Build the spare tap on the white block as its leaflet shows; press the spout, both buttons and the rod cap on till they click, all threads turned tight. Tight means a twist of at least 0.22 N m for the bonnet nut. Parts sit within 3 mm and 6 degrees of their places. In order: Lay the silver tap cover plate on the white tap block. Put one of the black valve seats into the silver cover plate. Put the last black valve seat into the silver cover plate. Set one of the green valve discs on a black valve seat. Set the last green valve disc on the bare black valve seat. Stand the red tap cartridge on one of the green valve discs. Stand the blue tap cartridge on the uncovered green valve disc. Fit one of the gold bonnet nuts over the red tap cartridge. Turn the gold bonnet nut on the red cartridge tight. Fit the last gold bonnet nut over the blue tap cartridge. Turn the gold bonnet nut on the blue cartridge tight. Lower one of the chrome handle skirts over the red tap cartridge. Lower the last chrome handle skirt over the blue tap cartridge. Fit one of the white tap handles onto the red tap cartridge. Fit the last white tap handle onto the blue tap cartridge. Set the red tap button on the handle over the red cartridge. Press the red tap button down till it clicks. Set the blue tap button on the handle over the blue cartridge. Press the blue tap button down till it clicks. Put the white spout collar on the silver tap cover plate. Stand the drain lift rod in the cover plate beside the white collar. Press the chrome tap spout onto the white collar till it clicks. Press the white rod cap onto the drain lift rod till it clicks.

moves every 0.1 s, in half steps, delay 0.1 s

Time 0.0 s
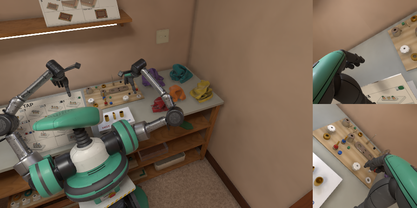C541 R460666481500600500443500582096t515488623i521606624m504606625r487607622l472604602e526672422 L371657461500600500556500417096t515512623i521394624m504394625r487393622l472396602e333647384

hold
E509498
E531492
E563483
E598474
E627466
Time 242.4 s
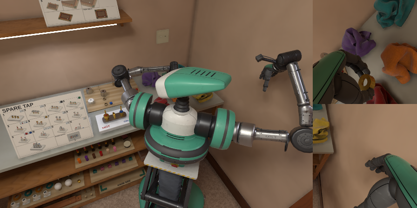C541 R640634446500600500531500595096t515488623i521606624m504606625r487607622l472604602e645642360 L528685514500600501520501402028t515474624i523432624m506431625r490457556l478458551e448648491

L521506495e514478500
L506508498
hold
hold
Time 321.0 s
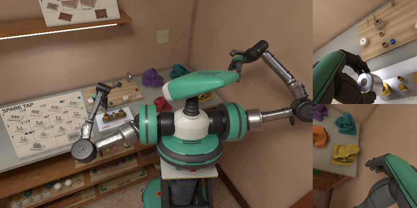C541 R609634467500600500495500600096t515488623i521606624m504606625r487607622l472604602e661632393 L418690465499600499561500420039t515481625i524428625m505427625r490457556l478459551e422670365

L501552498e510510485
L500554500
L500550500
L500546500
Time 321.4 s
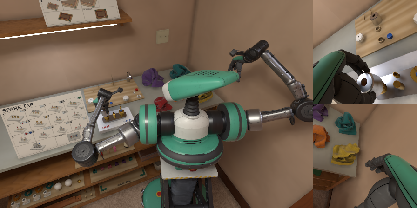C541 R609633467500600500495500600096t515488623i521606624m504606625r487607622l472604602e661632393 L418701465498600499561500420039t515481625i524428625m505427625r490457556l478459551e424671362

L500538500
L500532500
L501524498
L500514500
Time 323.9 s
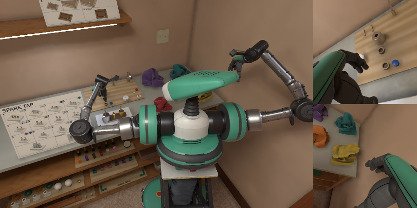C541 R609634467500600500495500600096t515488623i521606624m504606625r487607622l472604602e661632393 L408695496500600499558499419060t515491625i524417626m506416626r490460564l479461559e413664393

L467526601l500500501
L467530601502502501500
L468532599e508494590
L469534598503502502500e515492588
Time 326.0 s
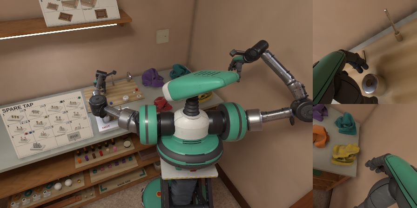C541 R609634467500600500495500600096t515488623i521606624m504606625r487607622l472604602e661632393 L395716541500600500556500417060t515491625i524417626m506416626r490460566l478461560e422665435

L500516500
L500508500
hold
L500500500
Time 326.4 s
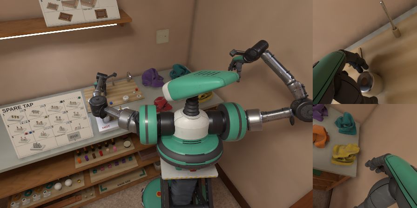C541 R609634467500600500495500600096t515488623i521606624m504606625r487607622l472604602e661632393 L395719541500600500556500417060t515491625i524417626m506416626r490460566l478461560e422666436

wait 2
Lt500498500i500503500m500503500
Lt500496500i500505500m500505500
Lm500505500
Lt500496500i500505500m500506500
Lt500496500i500505500m500506500
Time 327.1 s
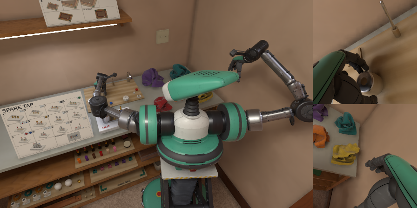C541 R609634467500600500495500600096t515488623i521606624m504606625r487607622l472604602e661632393 L395719541500600500556500417053t515488625i524421626m506420626r490460566l478461560e422666436

Lt500496500i500505500m500506500
Lt500496500i500506500m500506500
Lt500496500i500506500m500506500
Lt500500499i500506500m500501500
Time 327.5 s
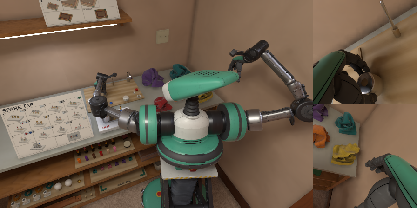C541 R609634467500600500495500600096t515488623i521606624m504606625r487607622l472604602e661632393 L395719541500600500556500417043t515484625i524427626m506427626r490460566l478461560e422666436

Lt500496499i500502500m500503499
Lt501488498i499503499m500505498r500500499l501500498
Lt501481497i499505498m500508497r500500497
Lt501485498m500506498l501499497
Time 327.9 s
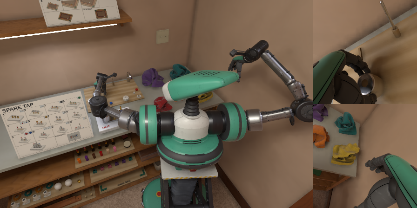C541 R609634467500600500495500600096t515488623i521606624m504606625r487607622l472604602e661632393 L395719541500600500556500417041t515484624i524429626m506428626r490460565l479461559e422666436

Li499507499m500507498r500500497
Lr500500497l501500497
L500494500l500500498
L501488498r500500497l500500498
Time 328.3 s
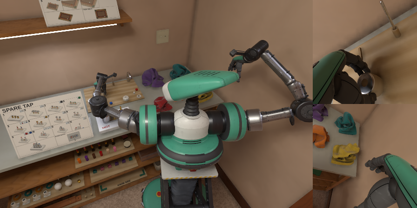C541 R609634467500600500495500600096t515488623i521606624m504606625r487607622l472604602e661632393 L395719541500600500556500417040t515483624i524429626m506428626r490460561l479460555e422666436

L505476494500504500500r500500497l500500498
L508470486500508500500
L521466470500512500500r500499498l500499498
L532466456500516500500t501484498m500508498l500499498
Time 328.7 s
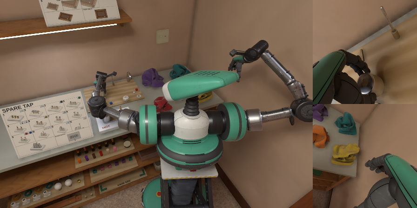C541 R609634467500600500495500600096t515488623i521606624m504606625r487607622l472604602e661632393 L397714538500600500552500415040t515483624i524429626m506428626r491460558l479460553e420665432

L541462441500518500500t501483497i499508498m500509497r499499498
L547462430500522500500t501481497i499509498m499510497r499499499l500499499
L553460422498524499500
L557458420498524499500r500498499
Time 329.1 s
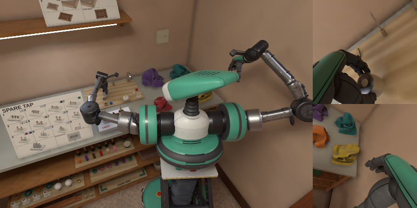C541 R609634467500600500495500600096t515488623i521606624m504606625r487607622l472604602e661632393 L406706525499600501539501408039t515483624i524429626m506428625r490459557l478459551e414664416

L558458419500524497500
L558458419500526497500
L557460418498526499500
L558462419498526499500
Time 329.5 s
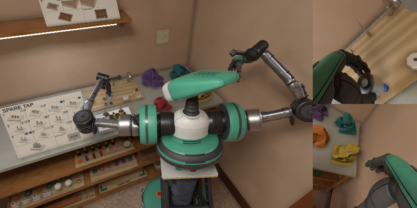C541 R609634467500600500495500600096t515488623i521606624m504606625r487607622l472604602e661632393 L416699510499600501525501403039t515483624i524429626m506428625r490457556l478459551e413663404

L560466417498524499500e502510433
L560468417498524499500e506514434
L561468416498526499500e509518436
L558468416498526499500
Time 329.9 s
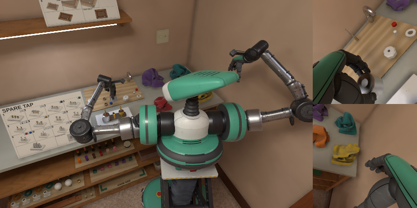C541 R609633467500600500495500600096t515488623i521606624m504606625r487607622l472604602e661632393 L428692494499600501509501400039t515483624i524429626m506428625r490457556l478459551e413665389

L552472424497522498500
L545476436497520498500
L537482450498516499500
L530490462498512499500t500481496m501509497
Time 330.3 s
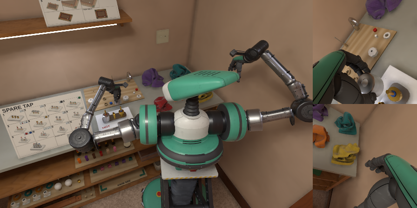C541 R609634467500600500495500600096t515488623i521606624m504606625r487607622l472604602e661632393 L438687479499600501493501400039t515483624i524429626m506428625r490457556l478459551e416667378

L520500475498508499500
L508504486498506499500
L502504497
L500502500
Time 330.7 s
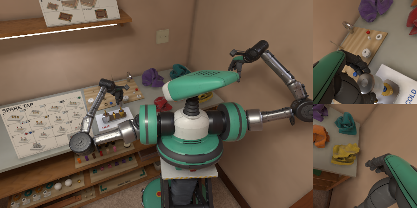C541 R609634467500600500495500600096t515488623i521606624m504606625r487607622l472604602e661632393 L441687474500600500488500401039t515483624i524429626m507428626r490457556l478459551e418669374

hold
hold
L502506501
L502514501502500501500
L503524500
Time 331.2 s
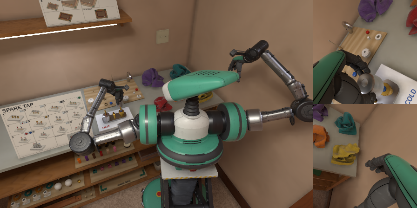C541 R609634467500600500495500600096t515488623i521606624m504606625r487607622l472604602e661632393 L441688475500600500488500401039t514483624i524429626m507428626r490457556l478459551e418669373

L503532500
L500544500
L500552500
L500554500e507506485
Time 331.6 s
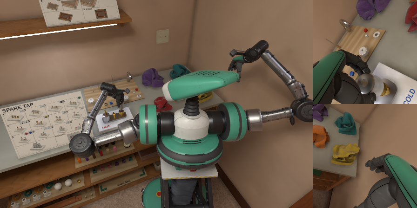C541 R609634467500600500495500600096t515488623i521606624m504606625r487607622l472604602e661632393 L442694475499600501488501401039t514483624i524429626m507428626r490457556l478459551e419669371

L500552500e505508487
L500546500t502483497
L500538500t502485498i498507498m500508498
L501530498t501487498m500507498
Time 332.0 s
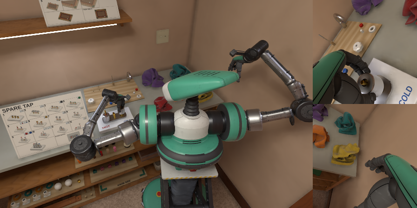C541 R609633467500600500495500600096t515488623i521606624m504606625r487607622l472604602e661632393 L442705475499600501488501401039t515483624i524429626m507428626r490457556l478459551e420669369

L500524500
L500516500
L500510500
hold
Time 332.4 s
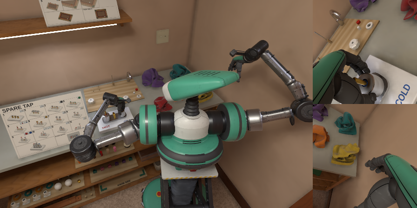C541 R609634467500600500495500600096t515488623i521606624m504606625r487607622l472604602e661632393 L442710475499600501488501401040t515483625i524429625m507428626r490457556l478459551e420669368

hold
L500500500t501489499i499505499m500505499
L500498500t500496500i500502500m500502500
L500496500t500501500i500499500m500499500
L500490500t500501500i500499500m500499500
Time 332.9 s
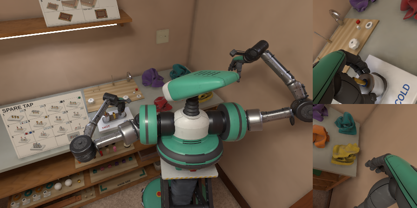C541 R609634467500600500495500600096t515488623i521606624m504606625r487607622l472604602e661632393 L442710475499600501488501401041t515484625i524429625m506428626r490457556l478459551e420669368

L500476500t500502500i500498500m500498500
L500462500t500502500i500498500m500498500
L500448500t500505500i500493500m500493500r500501501l500501501
L500438503500498500500t500507500i500489500m500490500r500500503l500501504e492508517
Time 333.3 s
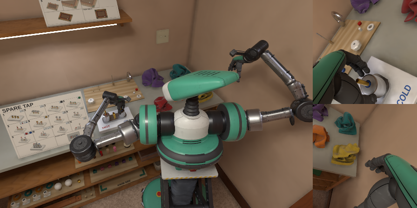C541 R609634467500600500495500600096t515488623i521606624m504606625r487607622l472604602e661632393 L442705475499600501488501401046t515486625i524427625m507425626r490457556l478459551e420669369

L501428511500492500500t500504500r500501504l500501503
L499430527500486500500r500502507l501501506
L500466556498478499500
L500506584500474500500r500501504l501501504
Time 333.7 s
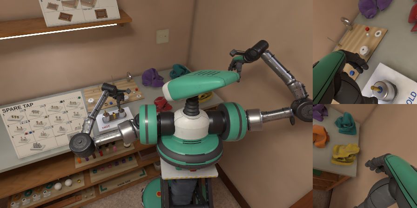C541 R609633467500600500495500600096t515488623i521606624m504606625r487607622l472604602e661632393 L442693477499600501493501400060t515491625i524417625m507416626r490458560l478460555e417668374

L501530600500472500500r500500502
L501534602500474500500r500500502
L502536601500474500500l500500501
L501540600502472501500
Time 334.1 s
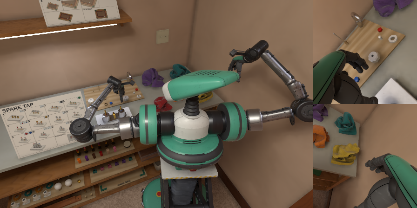C541 R609634467500600500495500600096t515488623i521606624m504606625r487607622l472604602e661632393 L442696495500600500511500401060t515491625i524416625m507416626r490460565l479461559e413664393

L500542597502472501500
L500544594502474501500
L500542584502476501500
L500540571502478501500
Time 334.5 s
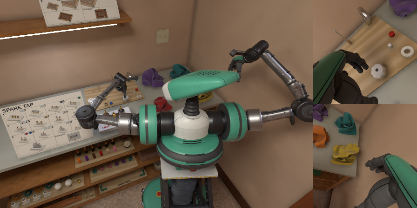C541 R609634467500600500495500600096t515488623i521606624m504606625r487607622l472604602e661632393 L442705517500600500532499405060t515491625i524416625m507416626r490460566l479461560e415663418

L500538548502482501500
L499538527502488501500
L497532510502492501500
L499520502502494501500
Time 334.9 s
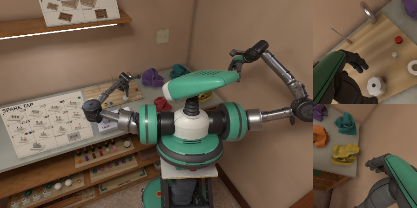C541 R609634467500600500495500600096t515488623i521606624m504606625r487607622l472604602e661632393 L443712526500600500542500409060t515491625i524416625m507416626r490460566l479461560e417664425

L498510499
hold
hold
hold
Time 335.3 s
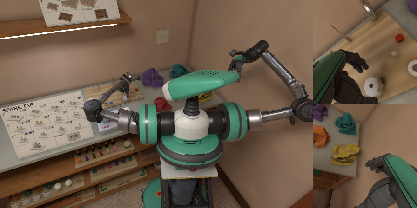C541 R609634467500600500495500600096t515488623i521606624m504606625r487607622l472604602e661632393 L443714526500600500544500410060t515491625i524416625m507416626r490460566l479461560e417665425

L498504496
L497510495
L497522495e498496496
L500528497
L501528498
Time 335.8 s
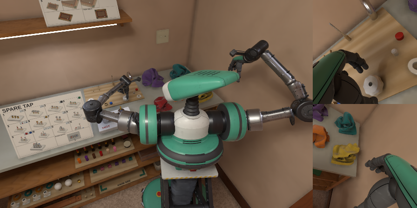C541 R609634467500600500495500600096t515488623i521606624m504606625r487607622l472604602e661632393 L442718525500600500544500410060t515491625i524416625m507416626r490460566l479461560e417665425

L501524498
L500516500
L500508500
hold
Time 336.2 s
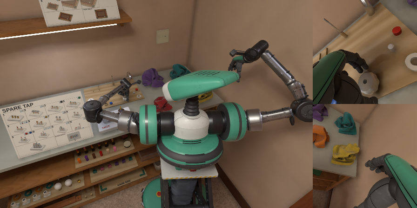C541 R609633467500600500495500600096t515488623i521606624m504606625r487607622l472604602e661632393 L442722525500600500544500410060t515491625i524416625m507416626r490460566l479461560e417665425

hold
hold
Lt500496500i500505500m500506500
hold
Li500505500
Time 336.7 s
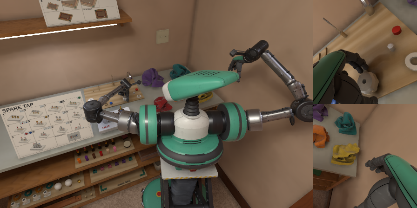C541 R609634467500600500495500600096t515488623i521606624m504606625r487607622l472604602e661632393 L442722525500600500544500410054t515489625i524420625m507420626r490460566l479461560e417666425

Lt500496500i500505500m500506500
Lt500496500i500505500m500506500
Lt500496500i500505500m500506500
L500500500t500496500i500505500m500500499
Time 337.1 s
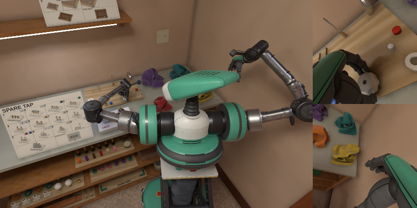C541 R609634467500600500495500600096t515488623i521606624m504606625r487607622l472604602e661632393 L442722525500600500544500410045t515485625i524425625m506426626r490460566l479461560e417666425

Lt500500499i500505500
Li500505500
Lt501493499i499503499m500505499l500500499
Lt501485499i499504499m500509499r500500497l500500497
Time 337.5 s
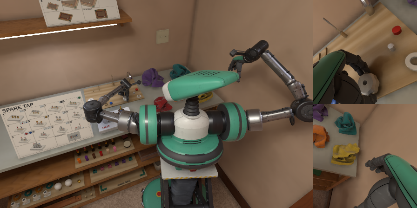C541 R609634467500600500495500600096t515488623i521606624m504606625r487607622l472604602e661632393 L442722525500600500544500410045t515486624i524429626m507425625r490460566l479461560e417666425

Lt502479497i499506498m499511498l501500497
Lt501481497i499508498m499509498r500500497
Lt501481496i499509498m500510497r500500497l501499498
L500496500l501499498
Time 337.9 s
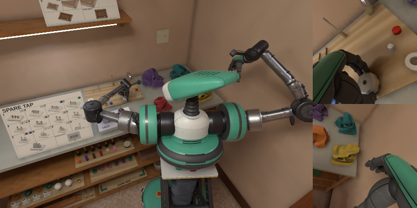C541 R609634467500600500495500600096t515488623i521606624m504606625r487607622l472604602e661632393 L442722525500600500544500410041t515483624i524428625m506427625r490460562l479461556e417666425

L500492500r500500497l500500498
L498482496r500500497l500500498
L496472489
L492462478500502500500r500499497l500499498
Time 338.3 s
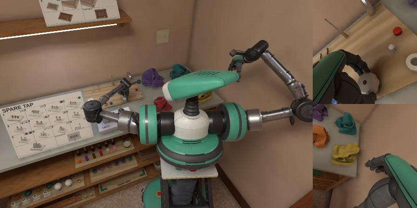C541 R609634467500600500495500600096t515488623i521606624m504606625r487607622l472604602e661632393 L442719524500600500544500410041t515483624i524428625m507427625r490460559l479460554e416665424

L486458463
L479454446
L475450432500502500500r499499499l500499498
L471444424
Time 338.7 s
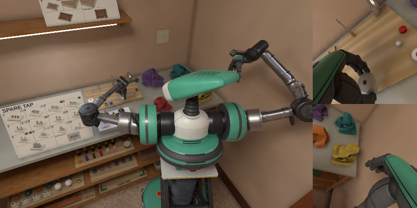C541 R609634467500600500495500600096t515488623i521606624m504606625r487607622l472604602e661632393 L438710515499600501543501410041t515483624i524428625m507427625r490459557l479459552e414664413

L468442417498502499500
L468440414498504499500t500482497r500499499
L467440413
L465442412
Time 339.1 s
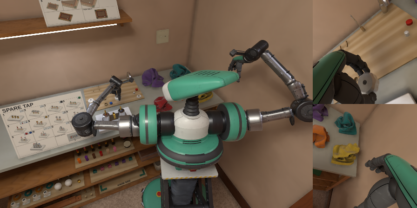C541 R609634467500600500495500600096t515488623i521606624m504606625r487607622l472604602e661632393 L432700500500600501541501409041t515483624i524428625m507427625r490458556l478458551e413663399

L465444412498502499500e512514416
L465446412498504499500e517520420
L465448412e521526425
L467452416500502500500
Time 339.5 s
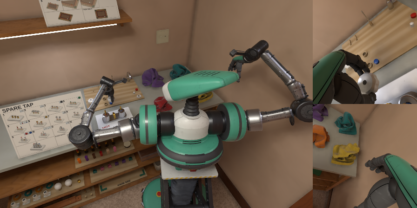C541 R609634467500600500495500600096t515488623i521606624m504606625r487607622l472604602e661632393 L425689482500600501540501408041t515483624i524428625m507427625r490458556l478458551e415666381

L472458425500502500500
L475464437498502499500
L481472450
L486486466
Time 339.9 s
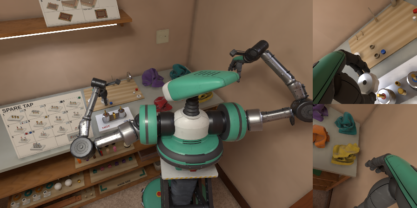C541 R609634467500600500495500600096t515488623i521606624m504606625r487607622l472604602e661632393 L419680467500600501539501408041t515483624i524428625m507427625r490458556l478458551e420670368

L492500481499502502500
L498504493
hold
L500500500
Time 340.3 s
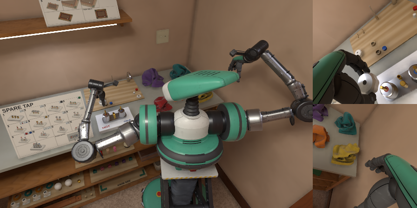C541 R609634467500600500495500600096t515488623i521606624m504606625r487607622l472604602e661632393 L418681464499600500538501407041t515483624i524428625m507427625r490458556l478458551e422671365

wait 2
L500506500
L502516501499500502500
L503528502
L502536504498500503500e504506495
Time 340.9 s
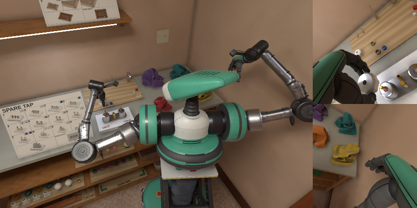C541 R609634467500600500495500600096t515488623i521606624m504606625r487607622l472604602e661632393 L418683464499600500538500407041t515483624i524428625m507427625r490458556l478458551e422671364

L500540503
L502542501499500502500
L500536500
L500528500
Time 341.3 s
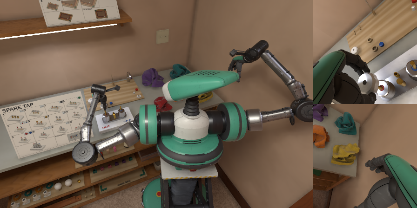C541 R609634467500600500495500600096t515488623i521606624m504606625r487607622l472604602e661632393 L418690465498600499538500407041t515483624i524428625m507427625r490458556l478458551e423672363

L501518498
L500510500
L500504500
Lt502481497m499511497r500499500
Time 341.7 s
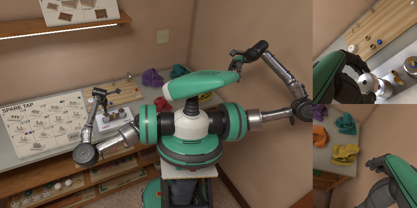C541 R609634467500600500495500600096t515488623i521606624m504606625r487607622l472604602e661632393 L418695465498600499538500407041t514483624i524428625m507427625r490458556l478458551e424672361

hold
hold
L500504500
L500512500
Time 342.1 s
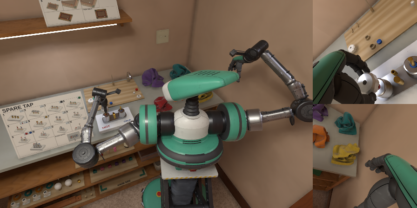C541 R609634467500600500495500600096t515488623i521606624m504606625r487607622l472604602e661632393 L418695465498600499538500407041t515483624i524428625m506428625r490457556l478458551e424672361

L500522500
L501530498
L501530498
L501524498e505506494
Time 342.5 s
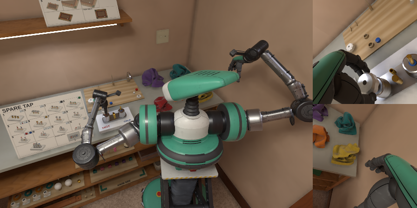C541 R609634467500600500495500600096t515488623i521606624m504606625r487607622l472604602e661632393 L418699465498600499538500407041t515483624i524428625m506428625r490457556l478458551e425672360

L502514501
L502508501
hold
hold
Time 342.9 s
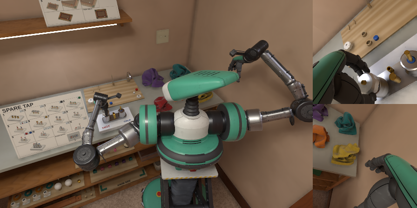C541 R608633467500600500495500600096t515488623i521606624m504606625r487607622l472604602e661632393 L418703465498600499538500407041t515483624i524428625m506428625r490457556l478458551e426672359

hold
Lt500491499i500504499m500505498
Lt500499500i500500501m500501500
L500494500t500501500i500499500m500499500
L500488500t500501500i500498500m500498500
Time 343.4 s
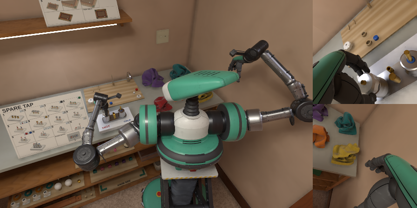C541 R609634467500600500495500600096t515488623i521606624m504606625r487607622l472604602e661632393 L418703465498600499538500407043t515485625i524427626m506427626r490457556l478458551e426672359

L500476500t500502500i500498500m500498500
L500462500500498500500t500502500i500497500m500497500
L496446505500486500500t501507500i500491500m500491500r500502503l500501503
L489442511500472500500t500505500i500491500m500491500r500503504
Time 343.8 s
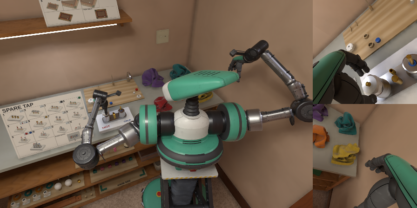C541 R609634467500600500495500600096t515488623i521606624m504606625r487607622l472604602e661632393 L418696465498600499541500409050t515488625i524423626m506422626r490457557l478459551e424671361

L469468537500458500500r500502507l501502506e466482560
L448500563500446500500i500497500l500501504e459480582
L434522581500440500500r500500504l500500502
L430530583500436500500i500499500r500500502l500500502
